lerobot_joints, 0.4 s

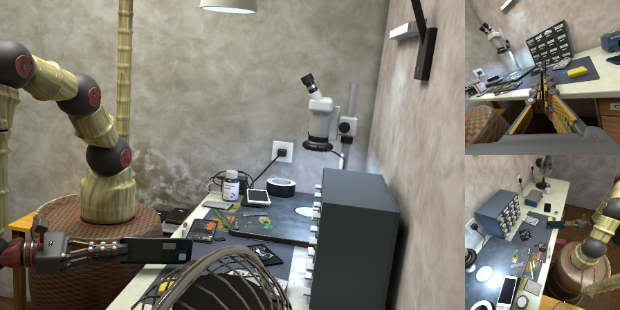R joints 98 35 25 117 53 92 20, 215 -266 50, 88 48 1, 46 -83 -31, 3. Torso joints 25. Camera 698 -1161 519, -24 95 -22, 96 26 8
{"j1.pos": 98.3, "j2.pos": 35.2, "j3.pos": 25.2, "j4.pos": 117.4, "j5.pos": 53.0, "j6.pos": 91.6, "j7.pos": 19.7, "grip.pos": 2, "t1.pos": 25.4}

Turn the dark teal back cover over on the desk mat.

{"j1.pos": 98.3, "j2.pos": 38.5, "j3.pos": 21.8, "j4.pos": 119.0, "j5.pos": 53.2, "j6.pos": 90.7, "j7.pos": 68.4, "grip.pos": 0, "t1.pos": 25.4}
